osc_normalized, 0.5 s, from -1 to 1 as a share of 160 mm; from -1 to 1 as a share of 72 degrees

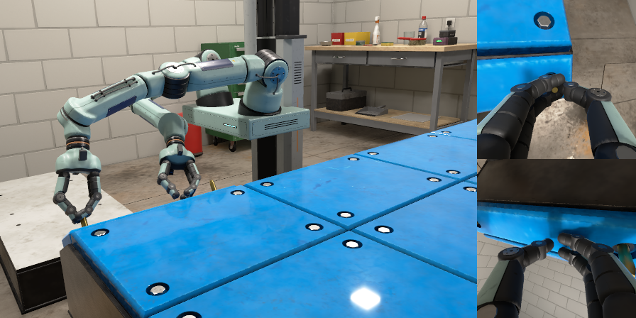R 572 417 37, 36 75 -56, -93 28 -22, 6, tips 0 -16 177, 15 11 175, -15 14 178. L 868 419 48, 23 49 -84, 97 -9 21, 0, tips 0 11 176, 15 6 172, -15 1 174. Camera 1136 1495 483, -56 -78 -28, -80 59 -3

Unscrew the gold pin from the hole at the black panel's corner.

[0.003, -0.002, 0.000, 0.000, 0.000, -0.001, 0.64, 0.000, 0.000, 0.000, 0.000, 0.000, 0.000, 0.000, 0.000, 0.000, 0.017, -0.003, 0.005, -0.023, -0.055, 0.099, 0.73, 0.000, 0.215, 0.089, 0.000, -0.213, 0.065, 0.000, -0.227, 0.064]
